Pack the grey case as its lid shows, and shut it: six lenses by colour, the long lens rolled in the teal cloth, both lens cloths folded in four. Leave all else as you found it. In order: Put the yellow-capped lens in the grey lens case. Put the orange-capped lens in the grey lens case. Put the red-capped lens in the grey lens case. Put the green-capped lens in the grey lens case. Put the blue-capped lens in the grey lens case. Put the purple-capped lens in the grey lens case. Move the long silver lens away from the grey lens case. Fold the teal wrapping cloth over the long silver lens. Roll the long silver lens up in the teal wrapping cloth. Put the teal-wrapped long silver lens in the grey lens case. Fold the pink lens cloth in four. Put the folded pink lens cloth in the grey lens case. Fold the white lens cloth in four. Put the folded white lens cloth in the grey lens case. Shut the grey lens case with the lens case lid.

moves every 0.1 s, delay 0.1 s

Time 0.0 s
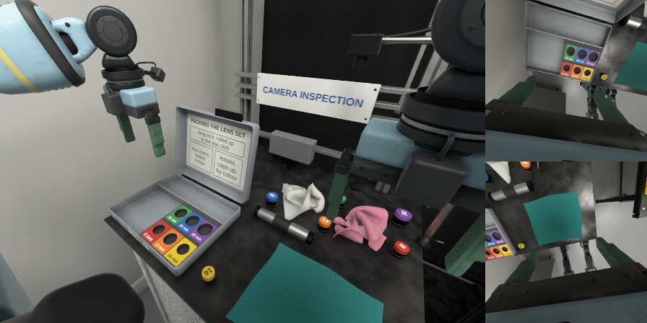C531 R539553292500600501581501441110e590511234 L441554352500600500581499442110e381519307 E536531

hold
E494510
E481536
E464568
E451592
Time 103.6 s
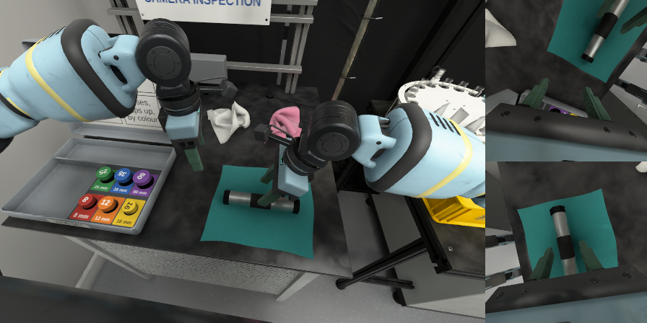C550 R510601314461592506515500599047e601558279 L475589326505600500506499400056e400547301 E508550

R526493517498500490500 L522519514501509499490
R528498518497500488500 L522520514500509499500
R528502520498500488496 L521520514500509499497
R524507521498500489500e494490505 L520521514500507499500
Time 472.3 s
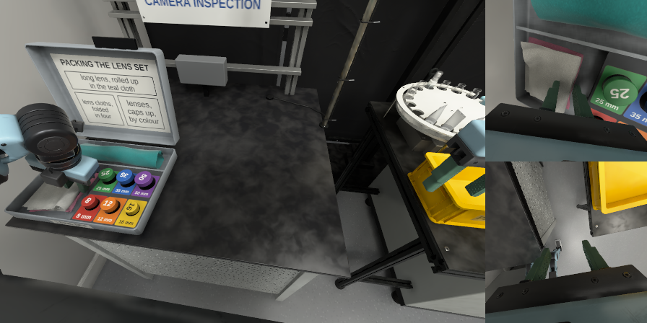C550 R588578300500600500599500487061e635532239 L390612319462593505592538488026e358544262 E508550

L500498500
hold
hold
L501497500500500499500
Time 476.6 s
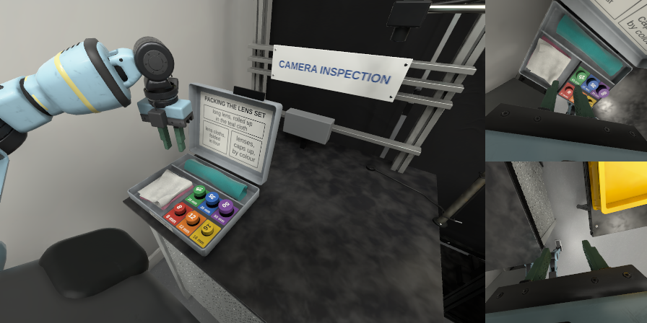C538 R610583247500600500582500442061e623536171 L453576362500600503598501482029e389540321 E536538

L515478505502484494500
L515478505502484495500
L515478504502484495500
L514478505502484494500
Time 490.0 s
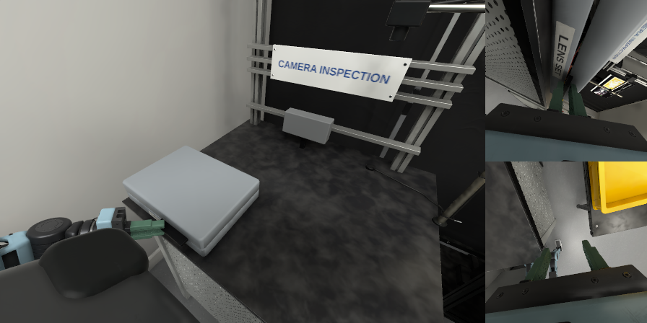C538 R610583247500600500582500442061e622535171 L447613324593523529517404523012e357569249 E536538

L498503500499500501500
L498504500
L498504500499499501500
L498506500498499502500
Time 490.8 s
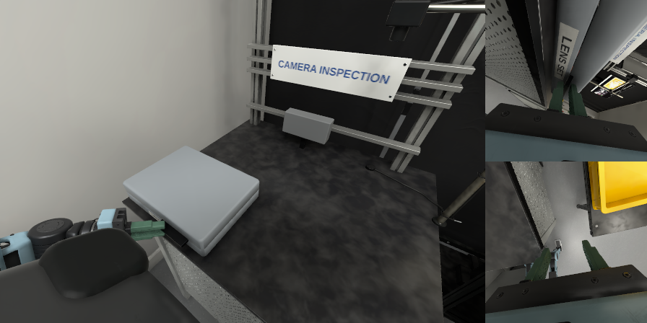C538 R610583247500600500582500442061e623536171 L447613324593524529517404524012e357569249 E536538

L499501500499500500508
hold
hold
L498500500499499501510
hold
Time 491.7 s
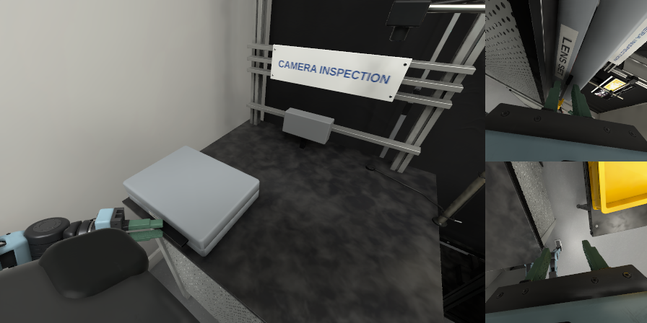C538 R610583247500600500582500442061e623536171 L445613323592525529518405525022e357567248 E536538

L487497496
L486495495
L489490497498500502500
L493486498497500502500
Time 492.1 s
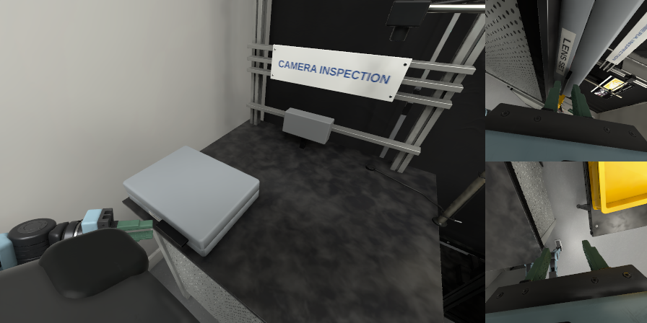C538 R610583247500600500582500442061e623536171 L440610322592526529519405526022e357564244 E536538

L497490499498500501500
hold
L500499500
hold
R500500500500500500508 L500499500500500501503
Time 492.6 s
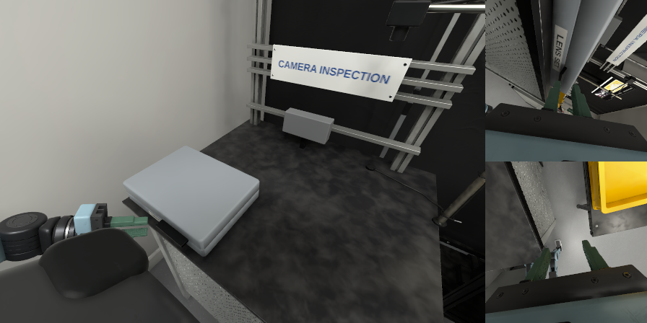C538 R610583247500600500582500442061e623536171 L439607321592527529520406528022e356561243 E536538

L500497500499500501500
R500500500500500500508 L500492500497500502505
L501484501494501504500
R500500500500500500508 L501479501492501506509e497471510
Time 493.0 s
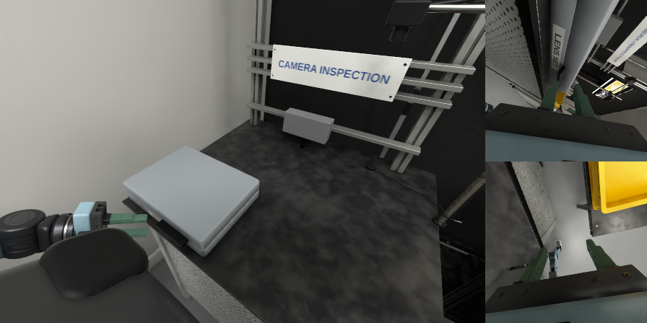C538 R610583247500600500582500442077e623536171 L439605322591531528522407531030e355555245 E536538

L501480502491499507500e498471507
R500500500500500500509 L501483503491498508508e499472508
L501484503490498509500e501470512
R500500500500500500508 L501484504490498509509e502469513
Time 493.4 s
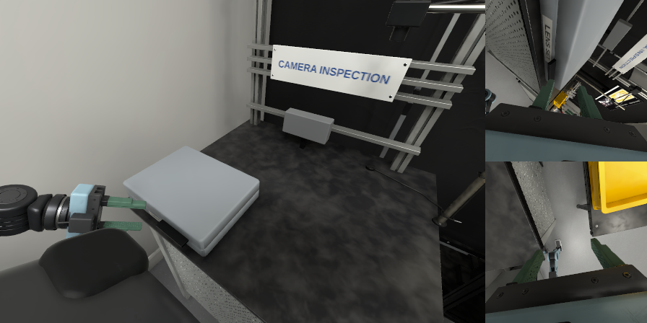C538 R610583247500600500582500442094e623536171 L440597323587544523531416543047e355542249 E536538

L501483505490498509500e504468515
R500500500500500500508 L502482505491498509508e506467516
L503484505491497510500e507466515
L504485505492497510506
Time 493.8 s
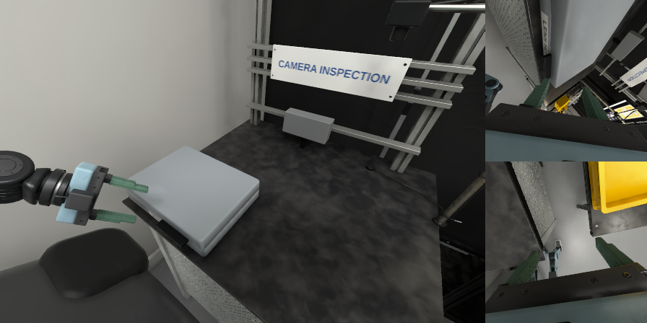C538 R610583247500600500582500442110e623535171 L440589325578559518541428556064e357527256 E536538

L505486506492497511500
L505487506493497511507
L506488506494496511500
L506487506494496511507
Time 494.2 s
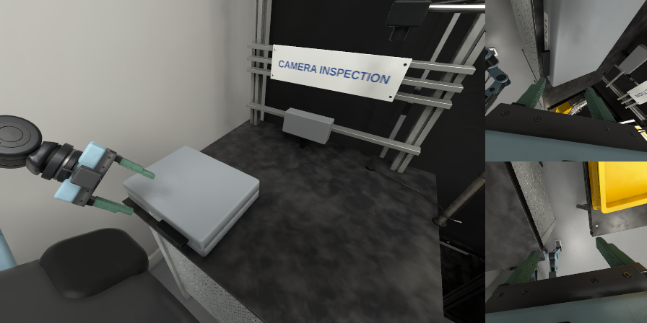C538 R610583247500600500581500442110e623535171 L442583327567573514549443566077e362513263 E536538

L507488506493497511500
L507488507493497511506
L507489506493497511500e514484520
L506490506494497512505e512490520
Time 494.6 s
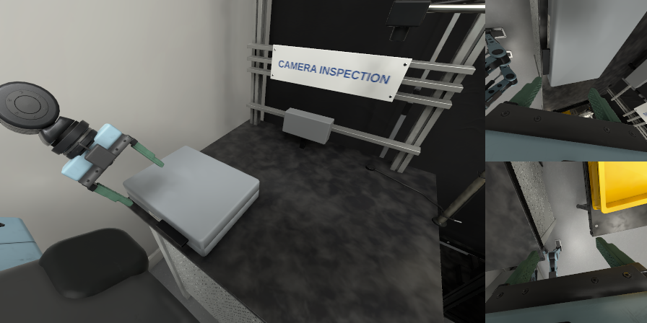C538 R610583247500600500581500442110e623535171 L445578330553585509554459574090e369503271 E536538

L506491506495497512500e514489521
L507492506495498512505
L508492506496499512500
L507494505496499513505
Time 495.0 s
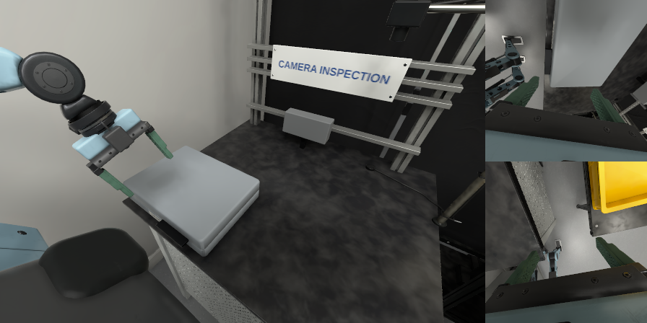C538 R610583247500600500581500442110e623536171 L448574333536593503557476578100e377498281 E536538

L507494505496498513500e523487521
L507494505496498512504e520494523
L507495505496499511500e520494521
L506496504496499510500e518495518
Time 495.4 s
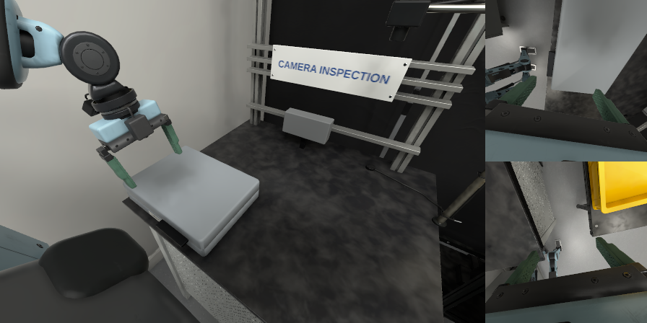C538 R610583247500600500582500442110e623536171 L451572335518598497558492581109e386493290 E536538

L504497502497499507500e511499513
L503498501499500504500e504502508
L501499501
hold
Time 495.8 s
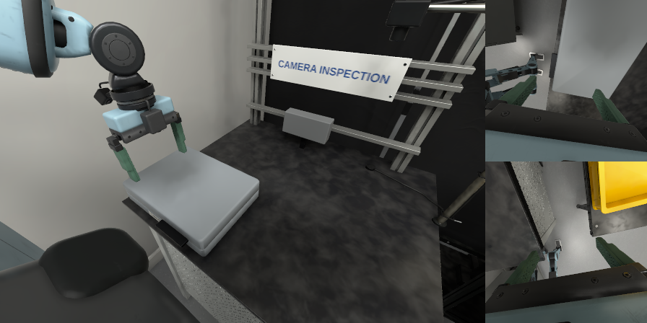C538 R610583247500600500582500442110e623536171 L453570336508599494558500581109e389493294 E536538

hold
hold
hold
hold
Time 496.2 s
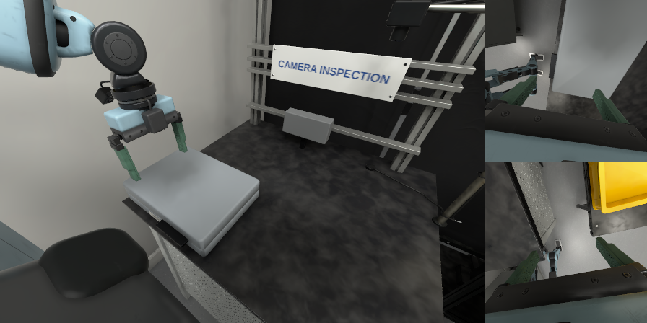C538 R610583247500600500582500442110e623535171 L452570336508599494558500581109e389493294 E536538

hold
hold
hold
hold
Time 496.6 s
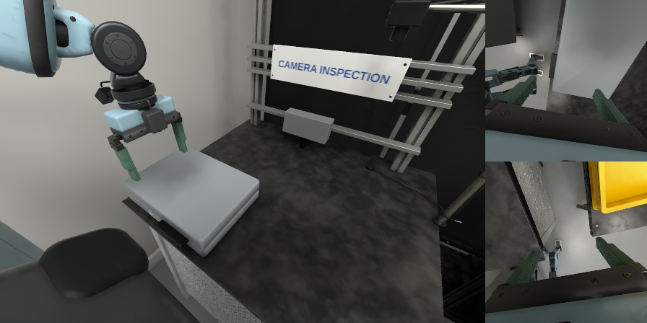C538 R610583247500600500582500442110e623536171 L452570336508599494558500581109e389493294 E536538

done
